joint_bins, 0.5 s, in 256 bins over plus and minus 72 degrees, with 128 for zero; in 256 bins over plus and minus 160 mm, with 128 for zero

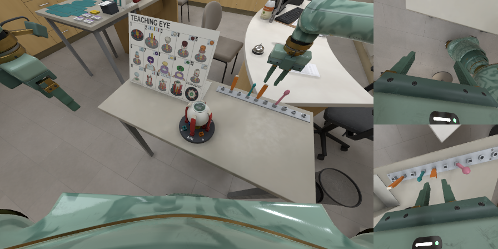R joints 114 43 -113 74 133 -96 82, 589 -328 136, 0 1 -100, -42 -91 -1, 29. L joints 130 78 -105 123 147 -123 64, 383 360 221, -1 0 -100, -42 -91 1, 96. Torso joints 279. Base. Camera 159 3 478, 52 2 -86, 4 -100 0

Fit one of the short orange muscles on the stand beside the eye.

120 126 129 126 122 136 124 67 128 128 128 128 128 128 128 222 128 128 128 128
